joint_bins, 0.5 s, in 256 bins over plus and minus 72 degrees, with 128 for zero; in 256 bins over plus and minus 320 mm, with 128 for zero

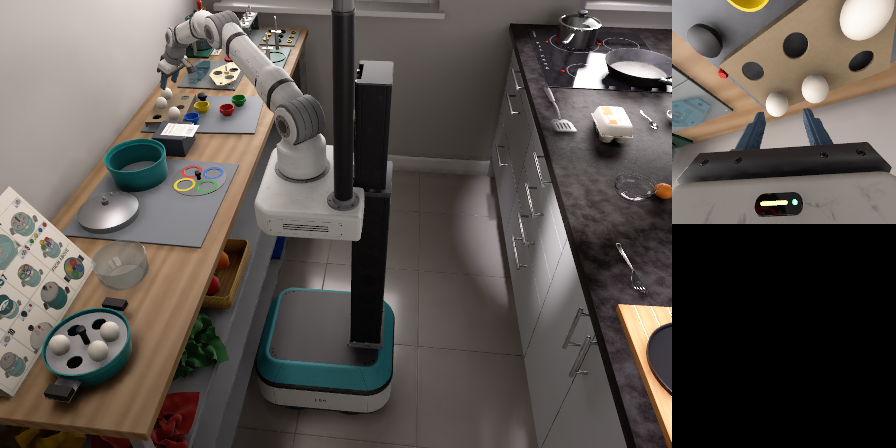R joints 45 64 52 13 38 149, 667 -552 113, 41 -20 -89, 38 92 -3, 52. Torso joints 598. Base. Camera -191 1341 1106, 9 -75 -66, -99 -11 -1

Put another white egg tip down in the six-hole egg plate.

129 136 117 132 129 131 119 128 128 128 128
